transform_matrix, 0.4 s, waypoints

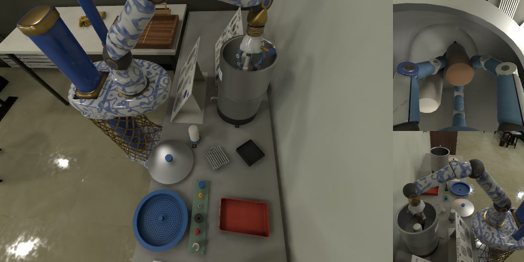R 596 30 1051, 0 -16 -99, -98 -21 3, 44, tips 0 -30 145, 27 15 146, -25 15 145. Camera 478 -577 1593, -11 48 -87, 99 10 -7
matrix: 0.215 -0.977 0.000 0.596 -0.964 -0.212 -0.159 0.030 0.155 0.035 -0.987 1.051; gripper: 0.044; thumb: 0.000 -0.030 0.145; index: 0.027 0.015 0.146; middle: -0.025 0.015 0.145

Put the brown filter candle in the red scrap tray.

matrix: 0.219 -0.976 -0.007 0.595 -0.962 -0.215 -0.169 0.028 0.163 0.044 -0.986 1.065; gripper: 0.029; thumb: 0.000 -0.019 0.142; index: 0.016 0.007 0.142; middle: -0.013 0.006 0.141
